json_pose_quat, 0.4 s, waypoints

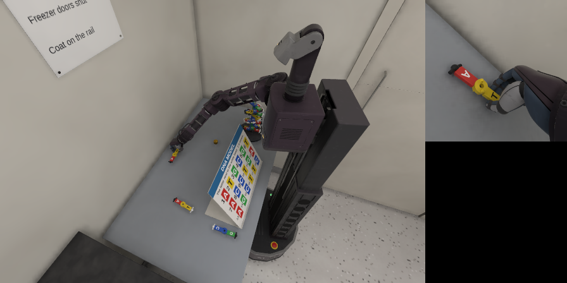R 602 -158 773, 0 0 -100, 97 -24 0, 20, tips 13 23 104, 20 55 106, 5 55 105, -8 34 55, -18 33 50. Base. Camera 225 573 1752, 12 -64 -76, -99 -14 -5
{"arm": {"position": [0.602, -0.158, 0.773], "rotation": [0.001, -0.788, -0.616, 0.000], "gripper": 0.020, "thumb": [0.013, 0.023, 0.104], "index": [0.020, 0.055, 0.106], "middle": [0.005, 0.055, 0.105], "ring": [-0.008, 0.034, 0.055], "little": [-0.018, 0.033, 0.050]}, "base": [0.000, 0.000, 0.000]}

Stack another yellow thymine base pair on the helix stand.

{"arm": {"position": [0.601, -0.158, 0.772], "rotation": [0.002, -0.788, -0.616, 0.001], "gripper": 0.002, "thumb": [0.013, 0.031, 0.102], "index": [0.019, 0.047, 0.104], "middle": [0.006, 0.050, 0.104], "ring": [-0.008, 0.034, 0.054], "little": [-0.017, 0.033, 0.049]}}
